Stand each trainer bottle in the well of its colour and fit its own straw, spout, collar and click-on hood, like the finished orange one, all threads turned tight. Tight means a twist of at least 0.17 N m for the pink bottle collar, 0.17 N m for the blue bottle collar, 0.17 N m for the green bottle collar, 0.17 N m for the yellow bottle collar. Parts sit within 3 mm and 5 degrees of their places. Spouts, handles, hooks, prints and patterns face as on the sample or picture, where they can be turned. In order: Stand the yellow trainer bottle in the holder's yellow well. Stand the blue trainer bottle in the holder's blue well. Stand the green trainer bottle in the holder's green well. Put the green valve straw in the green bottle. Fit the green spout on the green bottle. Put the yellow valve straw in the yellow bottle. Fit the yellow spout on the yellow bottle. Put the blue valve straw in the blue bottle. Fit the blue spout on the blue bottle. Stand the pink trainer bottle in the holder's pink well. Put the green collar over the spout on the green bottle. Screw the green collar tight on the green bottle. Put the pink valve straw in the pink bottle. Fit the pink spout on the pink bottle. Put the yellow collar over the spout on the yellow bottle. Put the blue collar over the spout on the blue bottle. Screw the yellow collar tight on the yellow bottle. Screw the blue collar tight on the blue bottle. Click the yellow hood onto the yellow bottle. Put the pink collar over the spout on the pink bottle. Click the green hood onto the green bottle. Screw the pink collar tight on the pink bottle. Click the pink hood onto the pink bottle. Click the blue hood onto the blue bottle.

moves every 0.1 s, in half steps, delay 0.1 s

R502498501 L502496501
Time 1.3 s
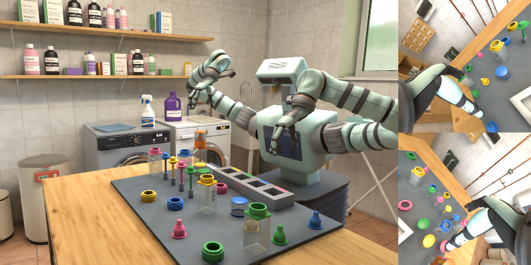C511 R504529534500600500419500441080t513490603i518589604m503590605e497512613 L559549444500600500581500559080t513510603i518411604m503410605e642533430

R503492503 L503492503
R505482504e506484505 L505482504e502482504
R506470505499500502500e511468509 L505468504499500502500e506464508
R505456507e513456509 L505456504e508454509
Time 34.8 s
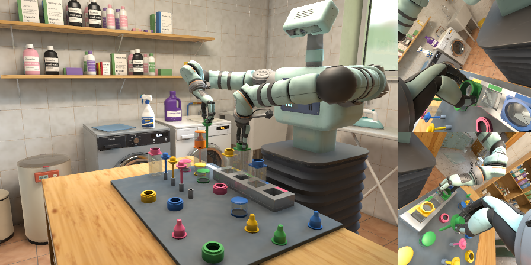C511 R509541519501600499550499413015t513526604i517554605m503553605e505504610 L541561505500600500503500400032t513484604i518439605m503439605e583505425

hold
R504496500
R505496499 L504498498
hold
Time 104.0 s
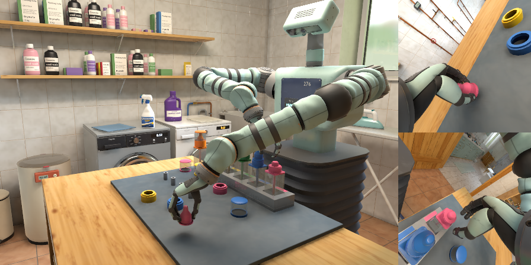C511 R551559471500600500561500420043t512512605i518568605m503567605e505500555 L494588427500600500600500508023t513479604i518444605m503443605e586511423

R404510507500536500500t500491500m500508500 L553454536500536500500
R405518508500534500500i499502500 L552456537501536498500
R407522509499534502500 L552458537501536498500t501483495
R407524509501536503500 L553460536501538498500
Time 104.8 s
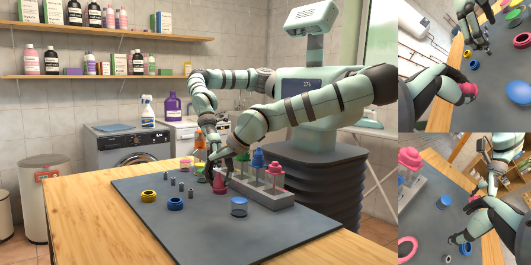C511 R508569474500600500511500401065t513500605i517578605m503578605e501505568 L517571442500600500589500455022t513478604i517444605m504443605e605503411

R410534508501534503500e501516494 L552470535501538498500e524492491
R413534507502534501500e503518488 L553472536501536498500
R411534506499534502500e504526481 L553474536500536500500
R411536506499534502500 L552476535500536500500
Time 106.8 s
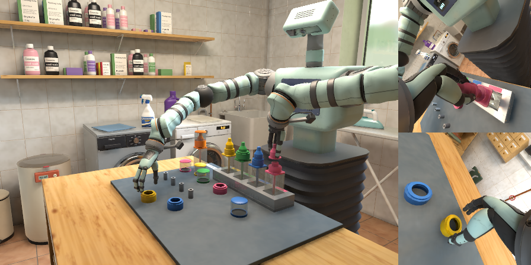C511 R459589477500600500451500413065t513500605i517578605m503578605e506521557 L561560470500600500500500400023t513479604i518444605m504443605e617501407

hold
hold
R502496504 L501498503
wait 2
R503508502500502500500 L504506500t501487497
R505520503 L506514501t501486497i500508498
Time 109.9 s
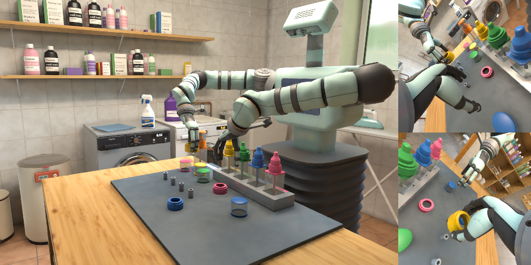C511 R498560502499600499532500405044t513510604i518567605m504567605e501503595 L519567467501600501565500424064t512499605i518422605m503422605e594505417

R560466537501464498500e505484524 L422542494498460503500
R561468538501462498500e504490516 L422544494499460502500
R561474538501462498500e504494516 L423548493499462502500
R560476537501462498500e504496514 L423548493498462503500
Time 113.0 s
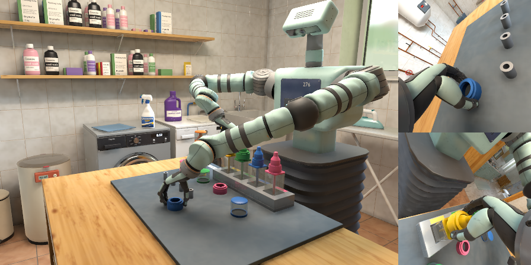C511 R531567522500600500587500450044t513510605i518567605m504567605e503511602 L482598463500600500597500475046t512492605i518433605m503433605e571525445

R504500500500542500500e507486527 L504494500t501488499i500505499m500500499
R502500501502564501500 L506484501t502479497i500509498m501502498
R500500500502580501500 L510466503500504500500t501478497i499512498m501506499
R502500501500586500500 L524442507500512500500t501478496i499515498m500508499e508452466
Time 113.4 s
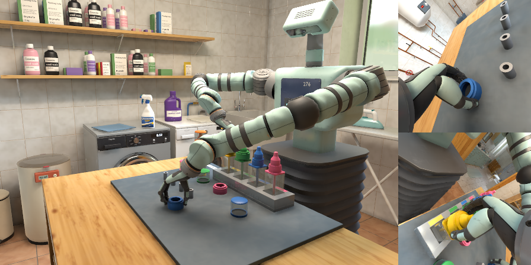C511 R531568522499600501562501421044t513510605i518567605m504567605e505506609 L482596464500600500597500475045t513490605i518432605m503432605e571522443

R502500501498584499500 L540424514500520500500
R503500499498570499500 L556418519500528500500
R503498499499550502500t502517498i499490499m500494499 L566416522500536500500m501508498
R502498501499528502500t501506500i499497500m500498500 L571422525501538498500
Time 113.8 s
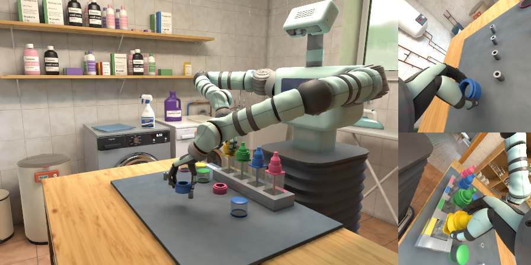C511 R531568522500600500510500401044t513510605i518567605m504567605e506507612 L492580467499600499591500458044t512490604i518433605m503432605e578508430

R502496501500514500500t500499500i500501500m500501500 L573430526501538498500
Rt500499500i500501500m500501500 L573436526501540498500
Rt500498500i500502500m500502500 L573442526501540498500
Rt500498500i500502500m500502500 L573446526501538498500e534482473
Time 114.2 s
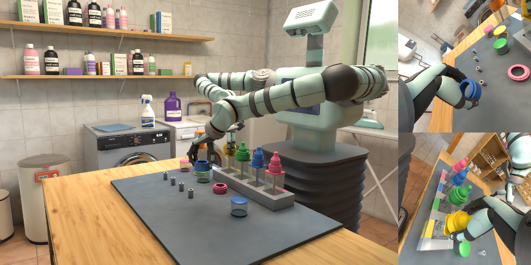C511 R531568522500600500501500400048t513508605i518569605m503568605e506507613 L507566472499600499575500433044t512490604i518433605m504433605e587502422

Rt500495500i500506500m500506500 L574450524501538498500e532482477
Ri500506500m500506500 L574456524501540498500e530486480
Rm500505500 L573460526501540498500
L573466526501540498500
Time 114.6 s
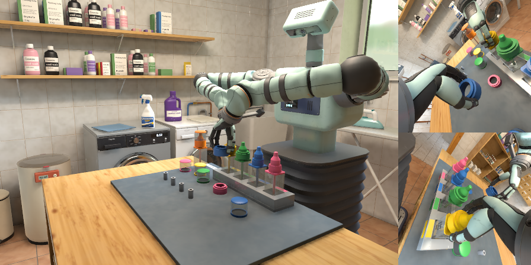C511 R531568522500600500501500400058t513503605i518575606m503574605e506507613 L523556477499600499552500415044t512490604i518433605m504433605e594498417

L573470526501540498500
L573476526501538498500
L573484526501538498500
L569492524501538498500
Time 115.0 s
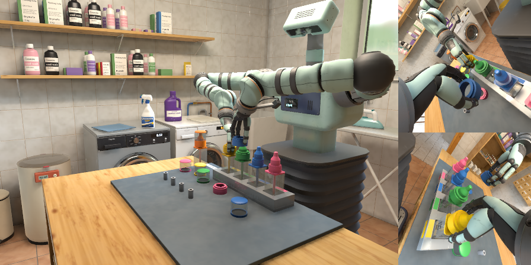C511 R531568522500600500501500400060t513503605i518575606m503575605e506507613 L539551483499600499525500403044t512490604i518433605m504433605e599498414

L562500520501534498500
L547504515501524498500e504502498
L531504511501516498500
L515502506
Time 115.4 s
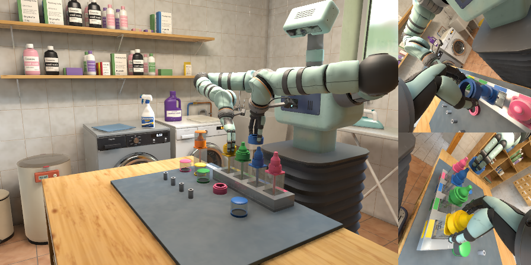C511 R531568522500600500501500400060t513503605i518575606m503575605e506507613 L550551487499600500503500400044t512490604i518433605m504433605e600498413

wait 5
L502498501
hold
hold
R502498501500478500500 L505512503500502500500
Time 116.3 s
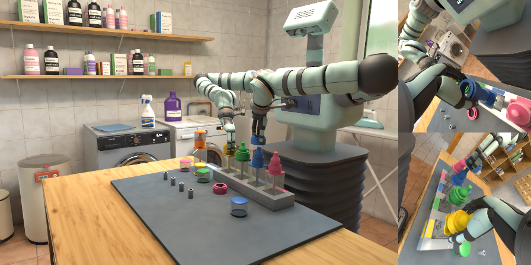C511 R531568522500600500501500400060t513503605i518575606m503575605e506507613 L551551488500600500501500400044t512490604i518433605m504433605e600499413

R502498501500454500500 L507530504t503478496
R502498501500434500500 L506546501499502502500
R502498501500418500500 L503556499
R500496500500412500500 L501548498
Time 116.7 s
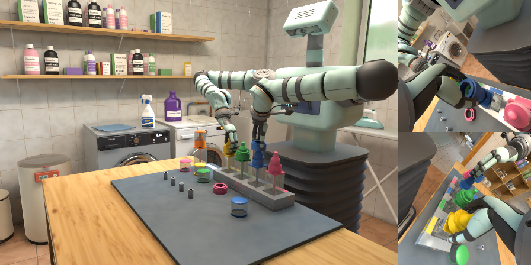C511 R531568522500600501539501408060t513503605i518576606m503575605e505504610 L552560488500600500500500400044t513490604i518433605m504433605e599505413

R501494498500410500500 L503532499
R504496500500408500500 L502522501
R503496502500408500500 L502514501500504500500
R502496501501410498500 L504506500500522500500t500479496
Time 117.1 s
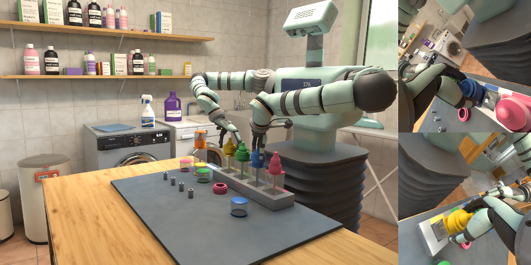C511 R531568522499600500589500455060t513503605i518576606m503575605e502508599 L552567488500600500499500400044t514490604i518433605m504433605e599509414

R502498501501414498500t500501500i499498500m500498500 L503502499500544500500
R502498501500430500500i499499500m500499500 L501502498500568500500
R500498500501452503500t500507500i499495500m500497500 L500500500500586500500
R502498501501474503500t500503500i500496500m500496500 L500500500498592499500e434498550
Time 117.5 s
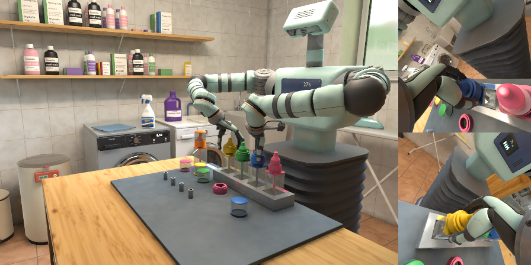C511 R530568522501600500599499512058t513503605i517574606m503574605e500509586 L552568487500600500460500408044t513490604i518433605m503433605e590512420

Rt500508500i500492500m500490500 L500500500497592501500
R502496501500498500500t500510500i500489500m500488500 L500500500499574502500
R502496501500502500500t500503500i500496500m500495500 L500500500500552500500t500484498i500511498m500506499
R503498499500522500500t500503500m500500499 L501498498498530499500t500494500i500504500m500502500
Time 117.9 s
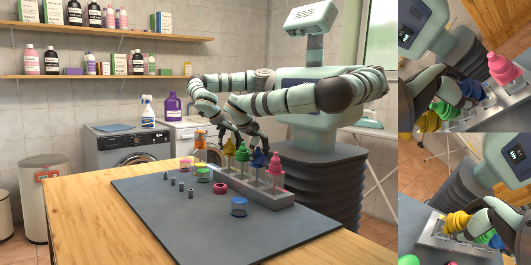C511 R530568522500600500598500520046t513508605i517567606m503567606e500509585 L551568487500600501415500447044t513490604i518433605m503433605e580510428

R503498499500544500500t501512499i500495499m500498499 L502496501497514501500t500501500i500499500m500499500
R503498502500566500500t502520497i500489498m500494498 L502496501499506502500t500501500i500498500
R503498502500582500500t502521497i500488498 Lt500501500i500498500m500498500
R503498502500588500500t502522496i499486498m500490498 Lt500502500i500498500m500498500
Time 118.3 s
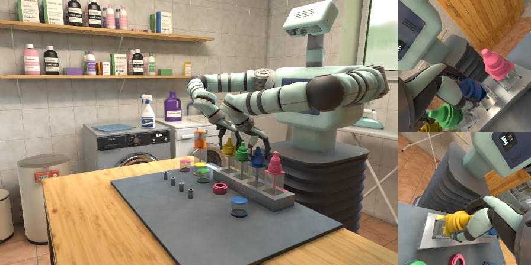C511 R531568522500600500598500480045t512510605i518567605m503568605e501509596 L551568487500600500410500456048t513492604i518431605m503431605e579510429

R503498499500590500500 Lt500505500i500495500m500494500
R503498499500590500500e515472557 Lt499506500i500494500m500494500
R503498499499590502500 L503498499t499504500
R503498499499590502500 Lt499501500
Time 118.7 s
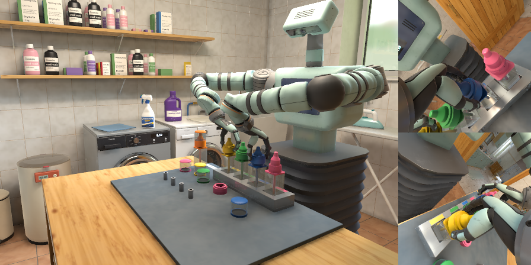C511 R531568522500600501563501422044t513510605i517567605m503567605e505504609 L551568487500600500410500456058t513497605i518426606m503426605e579510429

R503498499500586500500
R503498499498568499500
R503496499497548501500t501516498i500489499m501493499
R503496499499530502500t500505500i500496500m500498500
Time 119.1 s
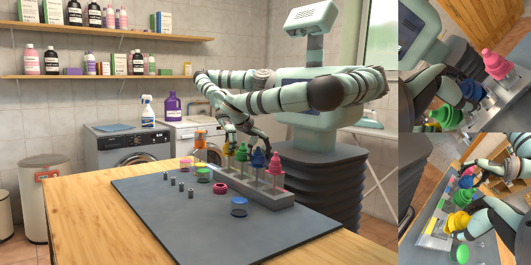C511 R531568522500600500511500401044t513510605i517567605m503567605e506504612 L551568487500600500410500456060t512497604i518425605m503425605e579510429

R503498499500514500500t500499500i500501500m500501500
Rt500499500i500501500m500501500
Rt500499500i500502500m500502500
Rt501498500i500503500m500502500
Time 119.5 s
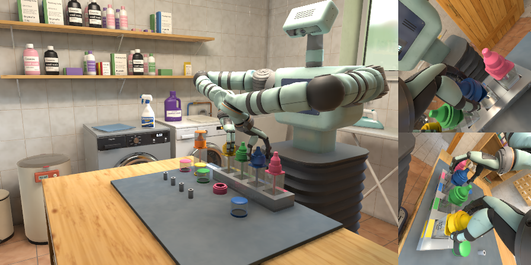C511 R531568522500600500501500400048t512508605i518569606m503569605e506505612 L551568487500600500410500456060t512497604i518425605m503425605e579510429

Rt501495500i500506500m500506500
Ri500506500m500506500
hold
R503496499500496500500 L503498499500496500500
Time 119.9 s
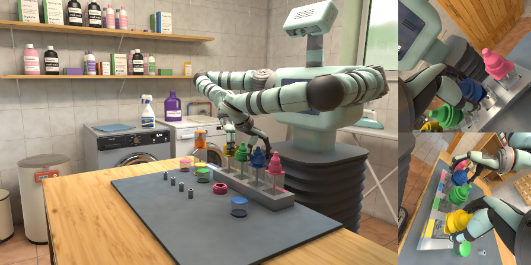C511 R531568522500600500501500400058t513504605i518574606m503575605e506505612 L551568487500600500410500456060t512497604i518425605m503425605e579510429

R503496499500478500500 L503498499500478500500
R504498500502454501500m501500500 L503498499500456500500
R503500502502430501500 L503498499500436500500
R502498501500412500500 L504498500502420501500e551502456
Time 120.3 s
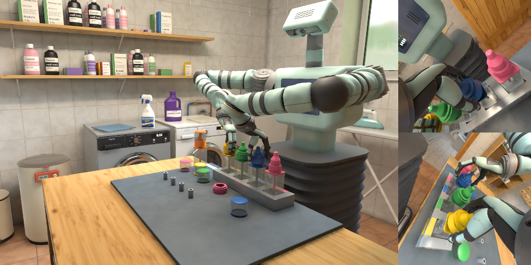C511 R531568523500600501526501403060t513503605i518575606m503576605e505501611 L551568488500600499424500436060t512497605i518424605m503425605e584511424

R501496498500404500500e486522464 L504496500502412501500
R502494497500400500500 L503496499500408500500
R503496499498400499500 L503498499500406500500
R503498502498400499500 L503498502502408501500
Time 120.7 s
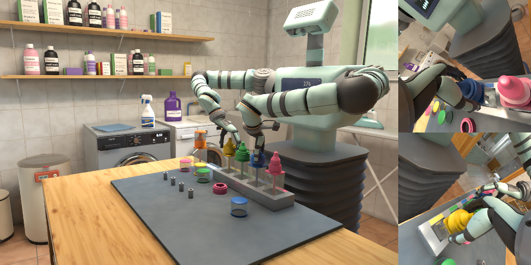C511 R530568522499600500584501446060t513503605i518575606m504576605e502507600 L551568488500600499482499402060t512497605i518424605m503425605e597509415

R503498502502400501500e485508415 L503498502501408503500
R502496501502400501500 L503498502499408502500
R500498500502400501500 L503496502500408500500
R500498500502402501500t500501500i500499500m500498500 L502496504502408501500
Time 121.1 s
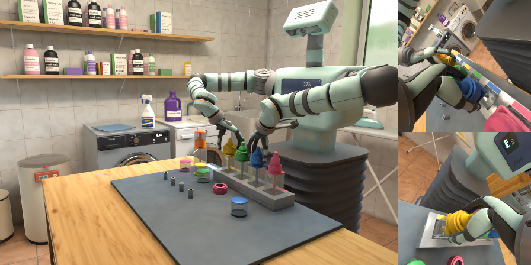C511 R530568522501600499598499520060t513503605i518575606m504576605e500508582 L552568488501600498550498414060t512497605i518424605m503425605e604503411

R501498503501420503500t500502500m500499500 L500498504502408501500
R501498503501444503500t500508500i500496500m500497500 L496496502501408503500t500498500i500502500m500502500
R501498503501468503500t500503500i500497500m500496500 L496494502501424503500t500497500m500501500
R499498502501488503500t500507500i500492500m500491500 L498496503499448502500t501491500i499505500m500503500
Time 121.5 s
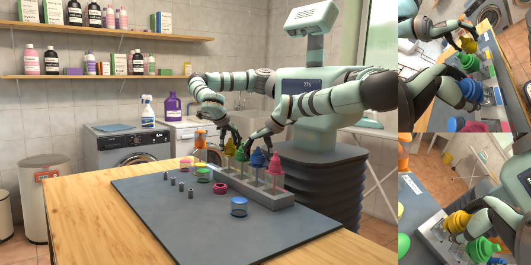C511 R530568522501600500574500567054t513507605i518573606m504574605e500507572 L551568488501600500594499465058t512497604i518425605m503425605e601509413

R501498503500496500500t500510500i500489500m500488500 L499498502497470501500t500496500i500503500m500504500
R501498503500502500500t500503500i500496500m500495500 L499498502500488500500t500493500i500508500m500509500
R502496501500522500500m500499500 L502498501500496500500t500490500i500511500m500512500
R502498501500546500500t500511499i500495499m500498499 L503498499500502500500t500501500i500505500m500505500
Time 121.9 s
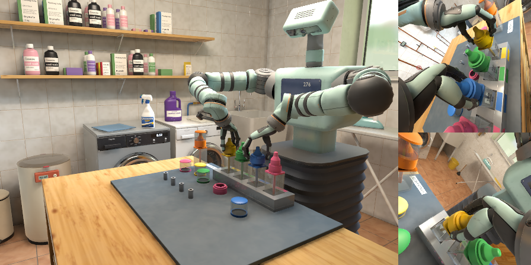C511 R530568522500600500574500567046t513508605i518567606m504568606e500507573 L551568488500600500599500484047t513491605i518431606m503431605e598511415

R503498502499570502500t501519497i499490498m500494498 L502498501500520500500t500496500i500501500m500500499
R503498502500588500500t502521497i499488498m500492498e498504571 L502498501498542499500t500486498i500505499m500501499
R503498502500598500500t503522496i499486498m500490498 L503498502498564499500t500478496i500510498m500504499
R503498502500600500500 L504500500500584500500t500478496i499512498m500506499
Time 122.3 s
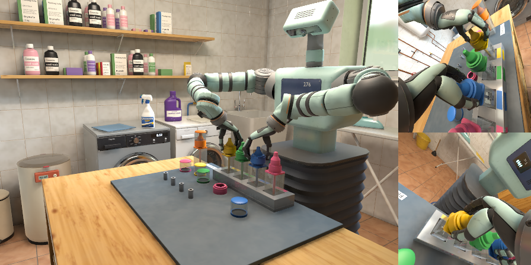C511 R530568522500600500599500516044t512510605i518567605m504568605e500508587 L551568488501600499593499462045t514490605i518432605m503432605e602508412

R503498502498598499500 L504500500500592500500t500479496i499515498m501509499
R502498501498600499500e515484578 L501498498502592501500e493464505
R502498501500600500500 L499498497503592499500
R502498501499600502500 L500498500500590500500
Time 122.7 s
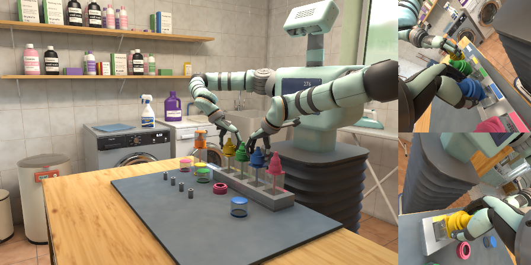C511 R531568522500600501582501443044t513511605i518567605m503568605e503505604 L552568488500600499547499412044t513489604i518433605m503432605e602501412

R503498499499596502500 L500498500500590500500
R504498500500590500500 L503498499501588498500
R503498499498576499500 L502498501501588498500
R503498499497560501500t501519497i500487498m500491498 L502498501498590499500
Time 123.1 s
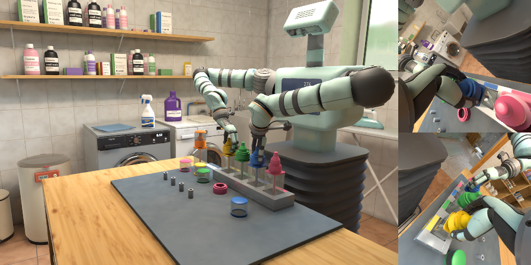C511 R531568522500600501525501403044t513511605i518567605m503568605e506501611 L552568487499600500481500402044t513489604i518433605m503432605e594508417

R502496501497538501500t500509499i500494499m500496499 L502498501498578499500
R502496501498518499500t500499500i500501500m500501500 L502498501498558499500t500481497i500513498m500508499
R503498499500506500500 L502498501498536499500t500491499i500506499m500503499
Rt500499500i500502500m500502500 L503498499500518500500t500501500i500499500m500499500
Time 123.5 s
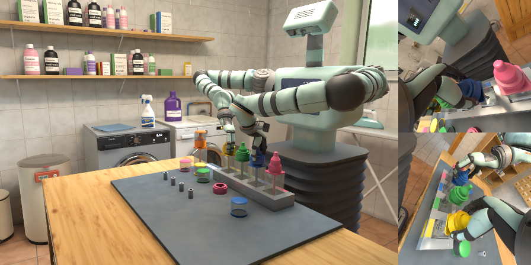C511 R531568522500600500501500400047t513509605i518568605m503569605e506504611 L551568488500600500435500424044t513489604i518433605m503432605e585509423

Rt501499500i500502500m500502500
Rt501497500i500504500m500504500 Lt500501500i500498500m500498500
Rt500494500i500507500m500506500 Lt500502500i500498500m500498500
Ri500505500 Lt500504500i500496500m500496500
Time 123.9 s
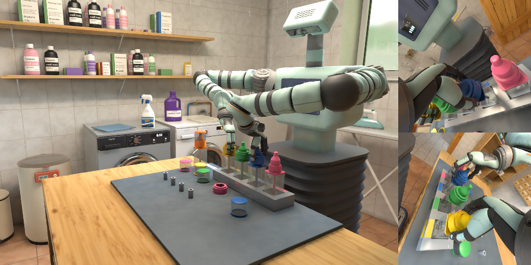C511 R531568522500600500501500400052t513507605i518571605m503572606e506504611 L551568487500600501431500427048t514491604i518431605m503430605e585509424

Rt499497500 Lt499507500i500494500m500494500
Lt499505500
Lm500497500
R504496500500484500500 L502498501500484500500
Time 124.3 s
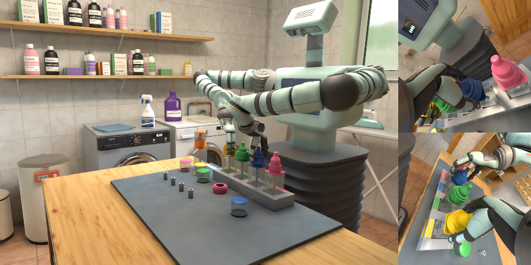C511 R531568522500600500501500400060t513503605i518575605m503576605e506504611 L551568487500600500431500427060t513497605i518425605m503424605e585509424

R503496502500460500500 L502498501500462500500
R503498502502438501500 L504498500499442502500
R502498501502420501500 L504496500499426502500
R501498498500410500500 L503496499500416500500t500499500e550482466
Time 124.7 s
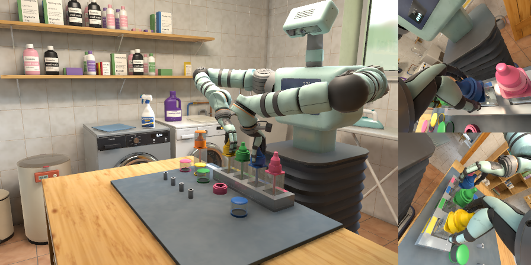C511 R531569523499600501536501407060t513503605i518575605m503576605e505499609 L551568488499600499460499408060t513498605i518424605m503424605e592509418

R501496498500404500500 L503498499502410501500
R503496502501400498500 L503498499502408501500
R503496502501398498500 L502498501500408500500
R502496501500400500500 L502498504500410500500
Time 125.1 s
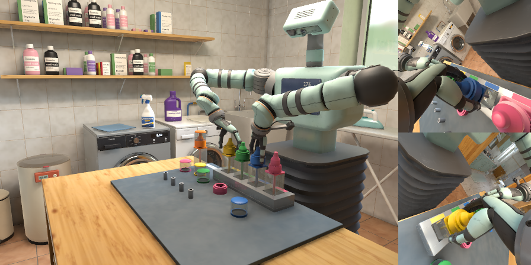C511 R530568522500600500590500456060t513503605i518575605m503576605e501504597 L551568487500600499529499404060t513497605i518424605m503424605e602501413

R502498501500406500500 L504496505502414501500
R502498501500408500500 L502496504502414501500
R502498501502404501500 L499496502499410502500
R500498500501410503500 L497496501501414503500t500499500
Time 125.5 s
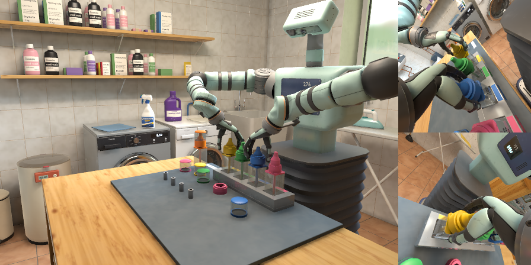C511 R530568522501600499596499528060t513503605i518575605m503576605e500506580 L552568488501600499582498443060t513497605i518424605m503424605e602504412

R500498500501430503500t500505500i500497500m500498500 L497496501501432503500t500493500i500504500m500502500
R501498503501454503500t500501500i500499500m500499500 L499496502499456502500t500496500m500504500
R501498503501476503500t500505500i500494500m500494500 L501496503499478502500t500492500i500509500m500509500
Rt500509500i500489500m500489500 L501498503500492500500t500489500i500512500m500512500
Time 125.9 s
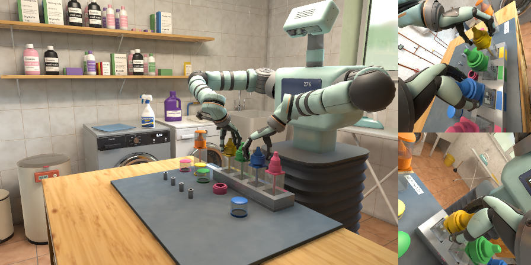C511 R530568522500600500573500568056t513505605i518574605m503575605e501505571 L551568488500600500599500483053t513493605i518428605m503427605e597508415

R502498501500498500500t500511500i500488500m500488500 Lt500489500i500512500m500512500
R502498501500508500500t500504500i500495500m500495500 L502498501498508499500t500499500i500501500m501500500
R502498501500532500500t500505499m500499499 L502498501500528500500t501489499i499504499m501501499
R502498501500556500500t501514499i499493499m500497499 L503500502500552500500t501481497i499509498m501503498
